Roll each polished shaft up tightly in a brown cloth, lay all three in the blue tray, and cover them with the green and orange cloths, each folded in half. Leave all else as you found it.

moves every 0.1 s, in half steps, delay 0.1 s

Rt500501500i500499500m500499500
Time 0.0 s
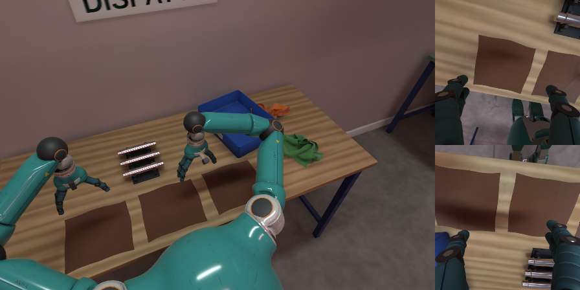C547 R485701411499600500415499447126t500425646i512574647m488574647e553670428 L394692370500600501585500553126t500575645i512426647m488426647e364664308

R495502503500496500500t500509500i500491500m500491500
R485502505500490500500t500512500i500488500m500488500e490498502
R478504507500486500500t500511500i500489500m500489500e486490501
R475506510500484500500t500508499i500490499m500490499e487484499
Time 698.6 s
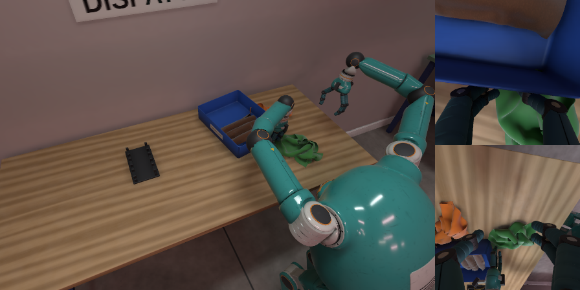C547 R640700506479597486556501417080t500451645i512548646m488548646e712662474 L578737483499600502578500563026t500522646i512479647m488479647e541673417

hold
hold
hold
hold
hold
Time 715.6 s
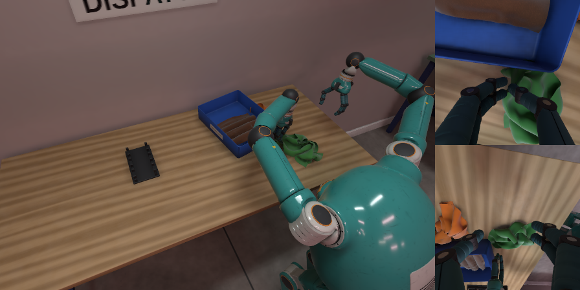C547 R640700506479597486556500417080t500451645i512548646m488548646e712662474 L580728482499600501578500563014t500517646i512485647m488485647e542668417

L493506502
L493508502
L495512503
L495514503
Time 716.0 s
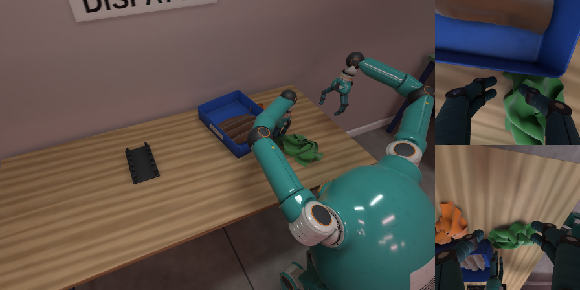C547 R640700506479597486556501417080t500451645i512548646m488548646e712662474 L579730482499600501578500563036t500528645i512474646m488474647e541669417

L495514503
L495514503
L497516503
L499516502
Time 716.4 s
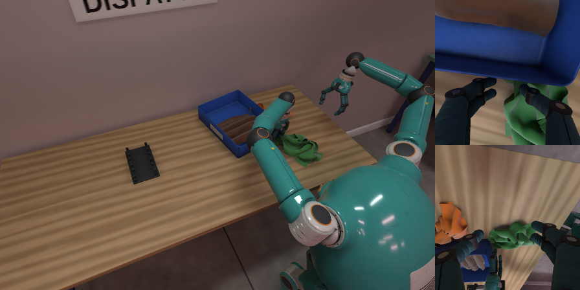C547 R640700506479597486556501417080t500451645i512548646m488548646e712662474 L578733483499600501578500563037t500528645i512474646m488474647e541671417

L500516500
L500516500
L500514500
L500514500
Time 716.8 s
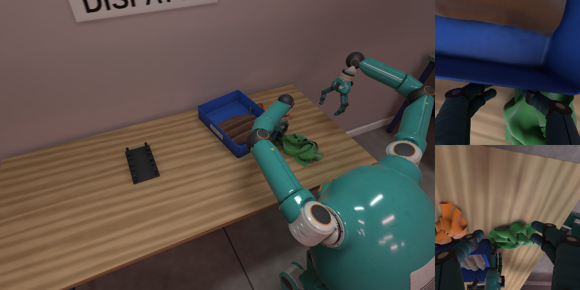C547 R640700506479597486556501417080t500451645i512548646m488548646e712662474 L578737483499600501578500563037t500528645i512474646m488474647e541673417

L500514500
L500514500
L500512500
L500510500
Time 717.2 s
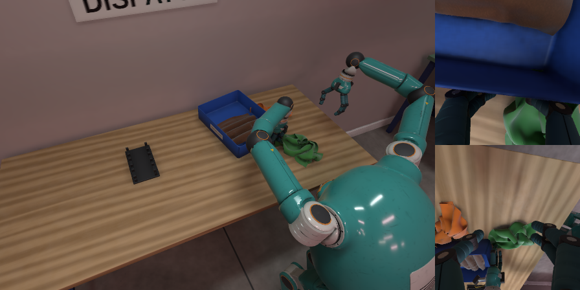C547 R640700506479597486556501417080t500451645i512548646m488548646e712662474 L578739483499600501578500563037t500528645i512474646m488474647e541675417

L500508500
L500508500
L500506500
hold
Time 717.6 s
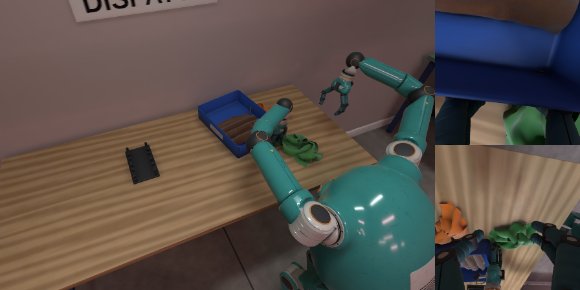C547 R640700506479597486556501417080t500451645i512548646m488548646e712662474 L578741483499600501578500563037t500528645i512474646m488474646e541676417

hold
hold
hold
hold
Lt500500501
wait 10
L502502501t500494499i500504500m500505500
L503502503
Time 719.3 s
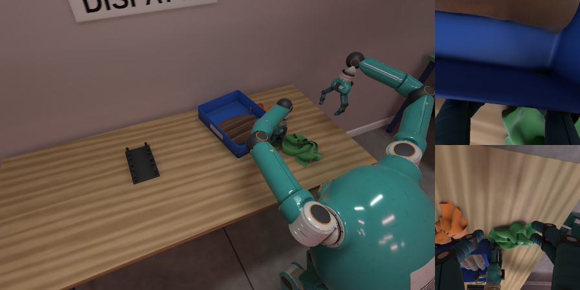C547 R640700506479597486556501417080t500451645i512548646m488548646e712662474 L578741483499600502578499563036t500527646i512474646m488474646e541675417

L503502503t500494500i500504500
L503502503t500495500i500504500m500505500
L503502503t500496500i500504500m500505500
L503502503t500495500i500504500
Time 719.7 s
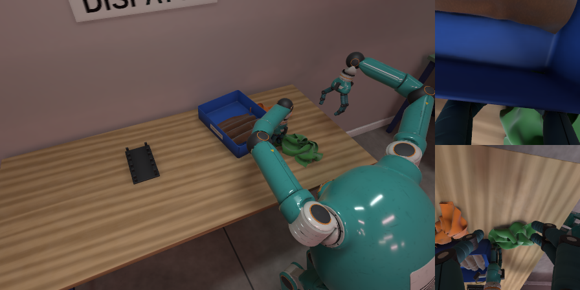C547 R640700506479597486556501417080t500451645i512548646m488548646e712662474 L578741484499600502578499563024t500521645i512479646m488479646e542676418

Lt500495500i500504500m500505500
L502502501i500504500m500505500
L503502503t500495500i500504500m500505500
L503502503t500495500i500504500m500505500
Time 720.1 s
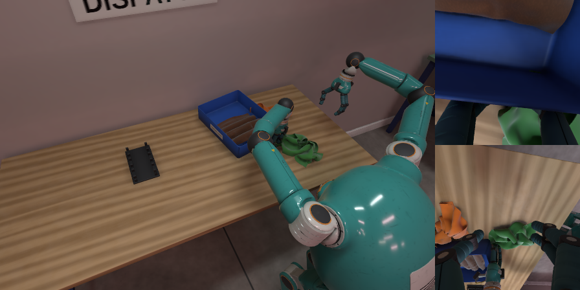C547 R640700506479597486556501417080t500451645i512548646m488548646e712662474 L579741484499600502578499563015t500516645i512483646m488485647e543676418

L503502503i500504500m500505500
L503502503t500495500i500504500m500505500
Lt500495500i500504500m500505500
L503502503t500495500i500504500m500505500
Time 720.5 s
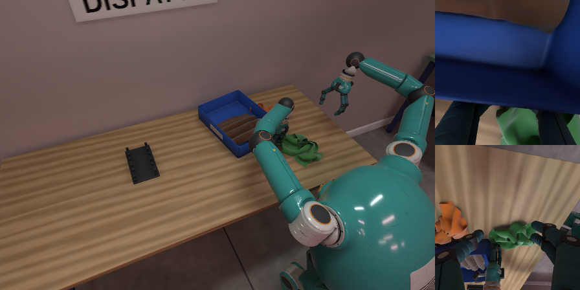C547 R640700506479597486556501417080t500451645i512548646m488548646e712662474 L580741485499600502578499563005t500512646i512487646m488490647e544676418

Lt500495500i500504500m500506500
L503504503t500495500i500505500m500506500
L503504503t500499499i500506499m500507499
L503504503i500506500m500507499
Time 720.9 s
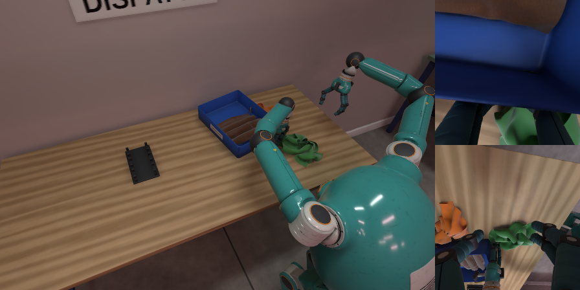C547 R640700506479597486556501417080t500451645i512548646m488548646e712662474 L580741485499600502578500563000t500508646i512491647m488493648e545676419

L503504503t500500499i500505500
L503504503i500505500
L503504503i500501499
Lt500494498i500504498m500506497
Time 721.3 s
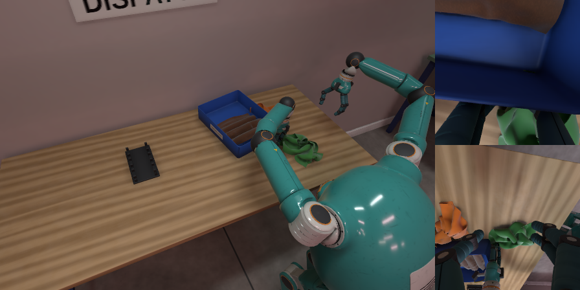C547 R640700506479597486556501417080t500451645i512548646m488548646e712662474 L581741486499600501578500563000t500510646i512495647m488496648e546676419

Lt500490496i500506497m500509496
Lt500488495i500508496m500511495
Lt500489495
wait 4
L503500503
L505494504503500503500
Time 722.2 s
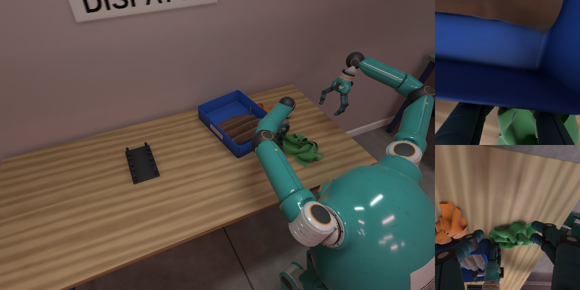C547 R640700506479597486556501417080t500451645i512548646m488548646e712662474 L581741486499600501578500563000t500509646i512496646m488496648e546676419

L503488505506500505500
L505482507509500505500
L505480507509500505500
L505478507507500504500
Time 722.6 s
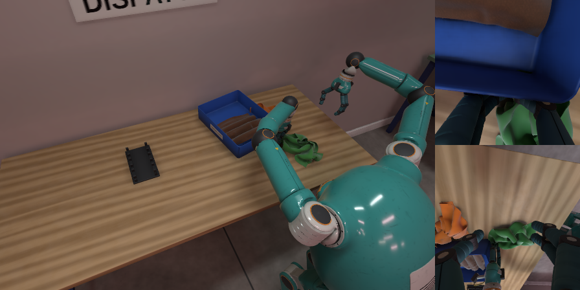C547 R640700506479597486556500417080t500451645i512548646m488548646e712662474 L582738487495600507578499563000t500509646i512496646m488497648e546673419

L505480507507500504500
L503484505i500507497
hold
L503492500502500501500
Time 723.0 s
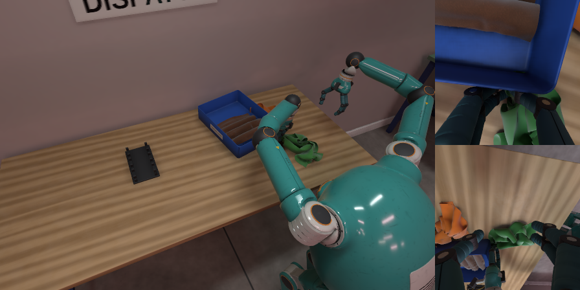C547 R640700506479597486556500417080t500451645i512548646m488548646e712662474 L582736489494599510578499563000t500509646i512496647m488497647e547672419

hold
hold
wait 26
L500494500
L502490501
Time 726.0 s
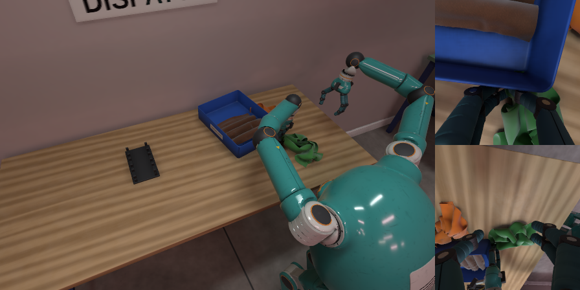C547 R640700506479597486556500417080t500451645i512548646m488548646e712662474 L582736489493599510578499563000t500509646i512495647m488497647e547672419

L504484501
L506480502
L506480502
L506484502
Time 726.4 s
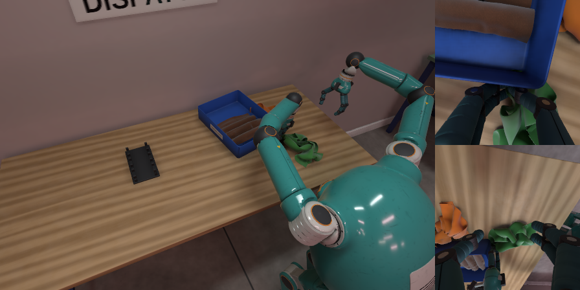C547 R640700506479597486556501417080t500451645i512548646m488548646e712662474 L583733489493599510578499563000t500509646i512500645m488497648e548670419

L507480504
L509476502
L507476501
L507478501
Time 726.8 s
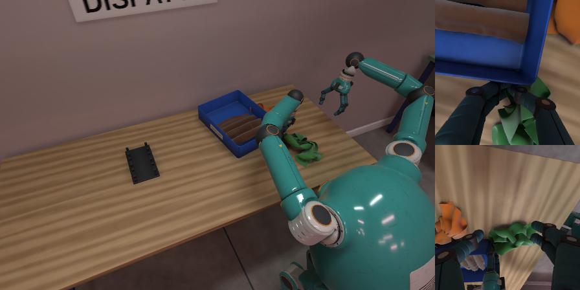C547 R639700506479597486556500417080t500451645i512548646m488548646e712662474 L584730490493599510578499563000t500508646i512500645m488495649e550669420

L506482500
L504488501
L502490501
hold
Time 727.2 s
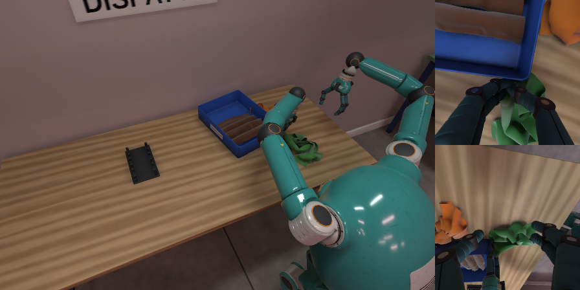C547 R640700506479597486556500417080t500451645i512548646m488548646e712662474 L585727490493599510578499563000t500507645i512500645m488495649e551668420

L501494498
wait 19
L501492498
L501488498t500487494i500507497m500515493
L503484500t500486493i500508496m500516492
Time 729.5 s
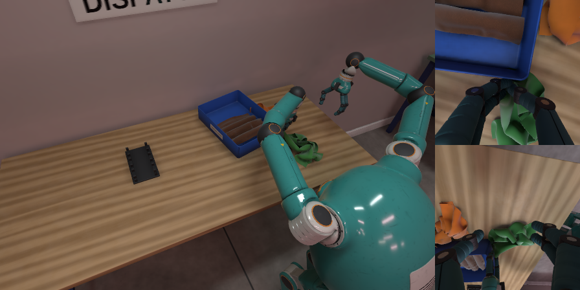C547 R640700506479597486556500417080t500451645i512548646m488548646e712662474 L585726490493599510578499563000t500507645i512500645m488495649e551667420

L503482500
L504478498
L504476498
L503480500
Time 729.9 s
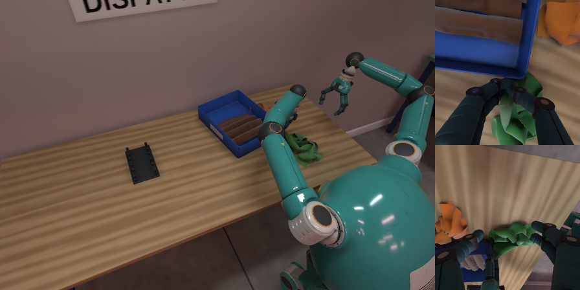C547 R640700506479597486556500417080t500451645i512548646m488548646e712662474 L585723491493599511578499563000t500506645i512500645m488495649e552665419

L500488500
L499490502
L499488502
L499488502498500499500
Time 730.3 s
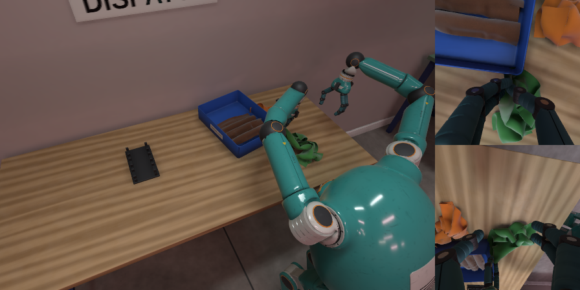C547 R640700506479597486556500417080t500451645i512548646m488548646e712662474 L586720491493599510578499563000t500506645i512500645m488495649e552664419

L499490504
L496492507498500499500
L495492509
L495494509498500499500
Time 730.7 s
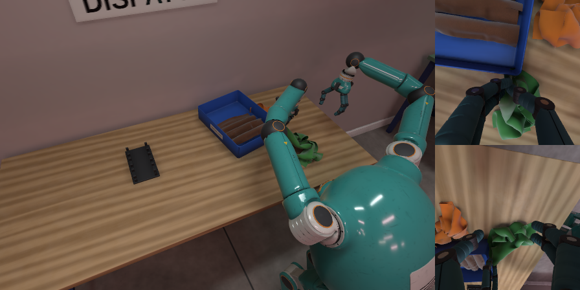C547 R640700506479597486556500417080t500451645i512548646m488548646e712662474 L585718492494599509578499563000t500506645i512500645m488495649e554664420

L496496507
L497496503
hold
hold
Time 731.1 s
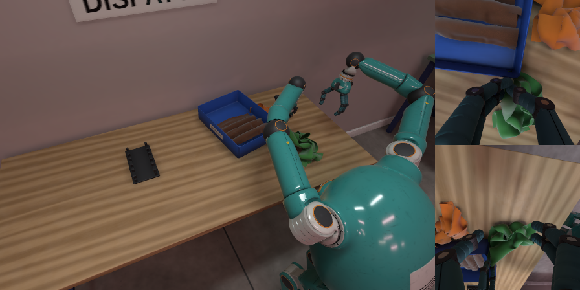C547 R640700506479597486556500417080t500451645i512548646m488548646e712662474 L584717493495599509578499563000t500506645i512500645m488496648e556664420

hold
hold
hold
hold
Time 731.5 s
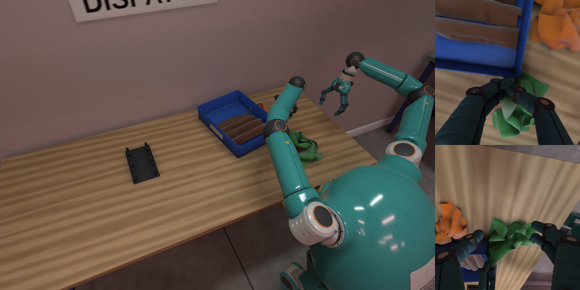C547 R640700506479597486556500417080t500451645i512548646m488548646e712662474 L584717493494599509578499563000t500506645i512500645m488496648e555664420

hold
hold
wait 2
L499496502
L498492506
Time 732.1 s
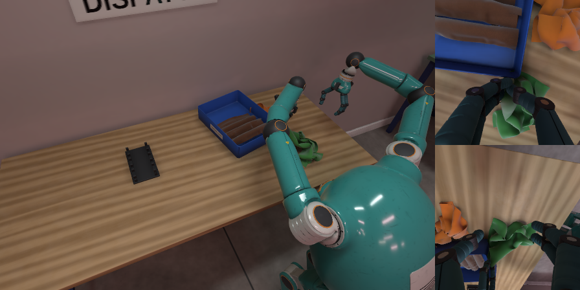C547 R640700506479597486556500417080t500451645i512548646m488548646e712662474 L584717493494599509578499563000t500506644i512500645m488496648e555664420

L496490507
L496490507
L496488507
L498486506
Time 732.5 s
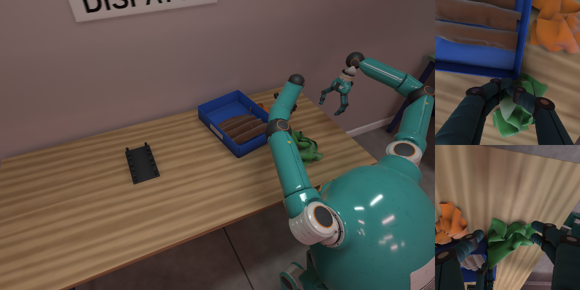C547 R640700506479597486556500417080t500451645i512548646m488548646e712662474 L583715494495599509578499563000t500506644i512500645m488496648e557663420

L496484505
L496482505
L497482503
L499482502
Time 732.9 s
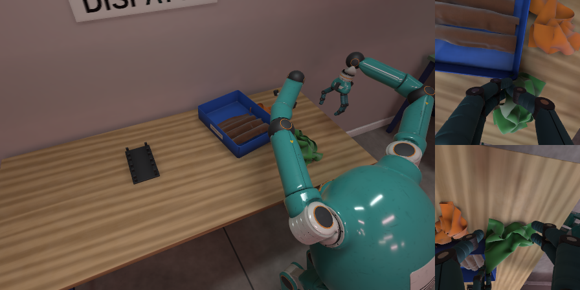C547 R640700506479597486556500417080t500451645i512548646m488548646e712662474 L582711495494599509578499563000t500506644i512500645m488497648e560662420

L500482500
L500480500
L500480500
L500480500
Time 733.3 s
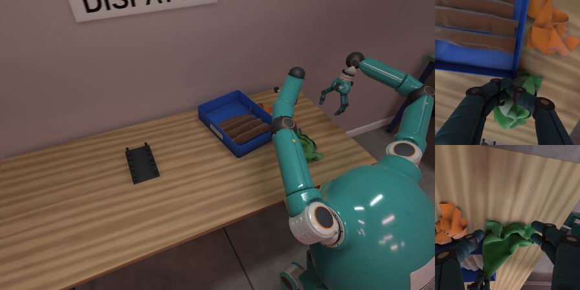C547 R640700506479597486556500417080t500451645i512548646m488548646e712662474 L582707496494599509578499563000t500506644i512500645m488497648e562660420

L500480500502500501500
L500478500
L499478502
L500478500
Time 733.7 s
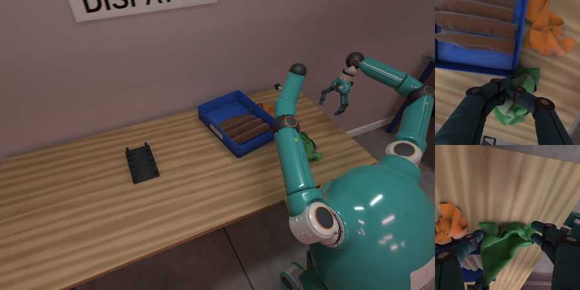C547 R640700506479597486556500417080t500451645i512548646m488548646e712662474 L582703496494599509578499563000t500506644i512500645m488497648e564658420

L500474500
L500472500
L501472498
L501480498
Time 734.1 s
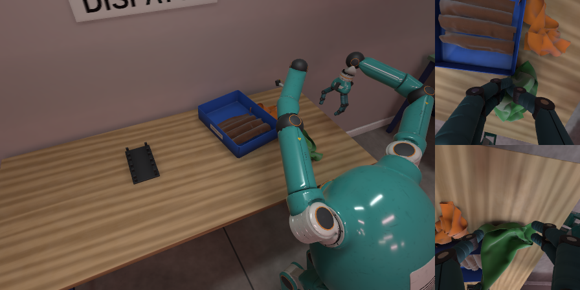C547 R640700506479597486556501417080t500451645i512548646m488548646e712662474 L582698496494599509578499563000t500506645i512500645m488497648e567656420

L498478499502500501500
L500484500
L497482500
L501480498
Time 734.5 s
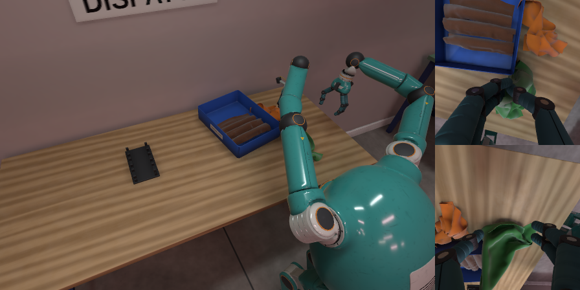C547 R640700506479597486556500417080t500451645i512548646m488548646e712662474 L582695496493599510578499563000t500506645i512500645m488497648e568655420

L500480497
L500480497
R500500497
hold
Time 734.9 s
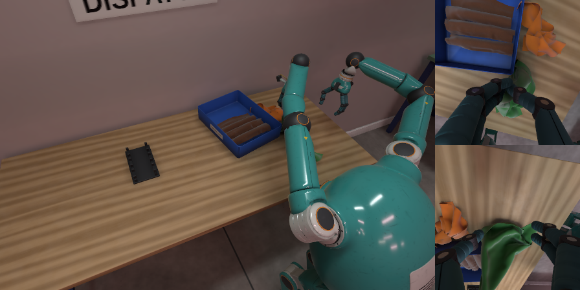C547 R640700506479597486556501417080t500451645i512548646m488548646e712662474 L582692496493599510578499563000t500506645i512500645m488496649e572654419

hold
hold
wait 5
L502488494501498498500
L504482490503494500500
